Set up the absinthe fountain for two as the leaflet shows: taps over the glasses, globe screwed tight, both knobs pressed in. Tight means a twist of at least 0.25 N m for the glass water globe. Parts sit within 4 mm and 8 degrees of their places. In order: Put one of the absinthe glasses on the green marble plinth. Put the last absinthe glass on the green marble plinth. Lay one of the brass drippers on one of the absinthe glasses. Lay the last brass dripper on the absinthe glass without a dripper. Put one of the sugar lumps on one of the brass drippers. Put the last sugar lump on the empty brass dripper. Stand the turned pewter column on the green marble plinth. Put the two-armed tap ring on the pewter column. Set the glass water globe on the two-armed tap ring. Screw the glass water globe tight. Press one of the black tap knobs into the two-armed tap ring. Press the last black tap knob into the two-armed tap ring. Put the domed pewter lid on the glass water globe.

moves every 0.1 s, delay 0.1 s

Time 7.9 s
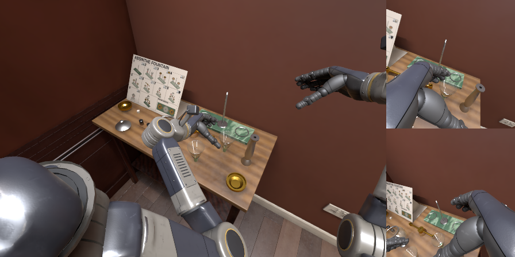C545 R574569358432567530536494593096t515488623i521606624m504606625r487607622l472604602e585600274 L521614363579562499499500400096t515512623i521394624m504394625r487393622l472396602e513612275 E528545

L498499499
hold
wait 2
Le494506500
L499499499e481518499
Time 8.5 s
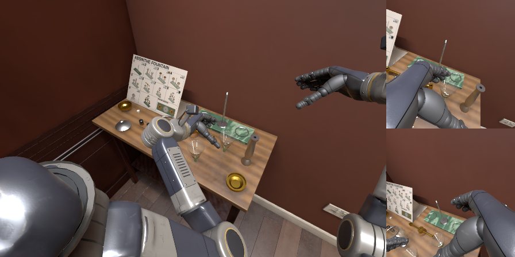C545 R574569358432567530536494593096t515488623i521606624m504606625r487607622l472604602e585600274 L520614363579562499499500400096t515512623i521394624m504394625r487393622l472396602e513612275 E528545

Le471526499
Le467526499
Le467523500
Le467520502
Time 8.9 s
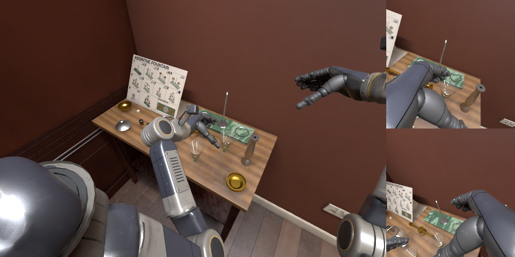C545 R574569358432567530536494593096t515488623i521606624m504606625r487607622l472604602e585600274 L520614363579562499499500400096t515512623i521394624m504394625r487393622l472396602e502622274 E528545

Le468518503
Le470514503
Le472511503
Le475509503
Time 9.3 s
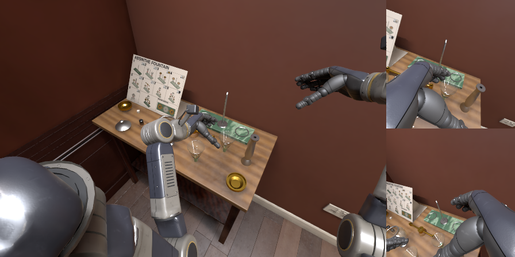C545 R574569358432567530536494593096t515488623i521606624m504606625r487607622l472604602e585600274 L520614363579562499499500400096t515512623i521394624m504394625r487393622l472396602e488630275 E528545

Le478507504
Le480506504
Le483504503
hold
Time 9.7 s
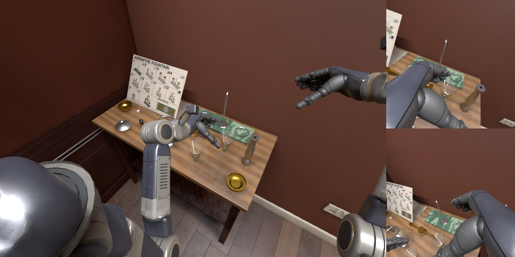C545 R574569358432567531536494593096t515488623i521606624m504606625r487607622l472604602e585600274 L520614363579562499499500400096t515512623i521394624m504394625r487393622l472396602e477633277 E528545

hold
hold
hold
B501504500
B504510499
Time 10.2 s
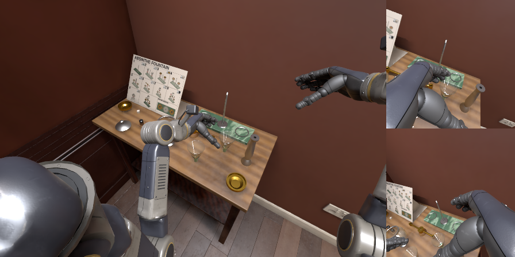C545 R574569358432567530536494593096t515488623i521606624m504606625r487607622l472604602e585600274 L520614363579562499499500400096t515512623i521394624m504394625r487393622l472396602e475634277 E528545

L498500500 B508518498
B511526497
B514533497
B517540496
